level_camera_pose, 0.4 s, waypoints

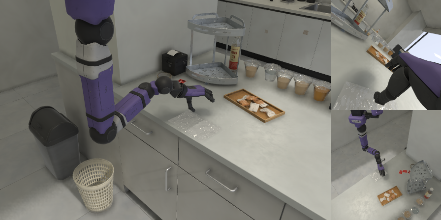R 165 687 1137, 41 91 11, 82 -42 39, 78, tips 15 1 122, 21 94 122, 4 94 123, -12 94 120, -28 94 103. Base. Camera 1609, 0 54 84, 100 0 0
R541672534541591511582458539078t500500500i500500500m500500500r500500500l500500500 B500500500

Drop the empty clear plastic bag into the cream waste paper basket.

R521676513548587512581451532077
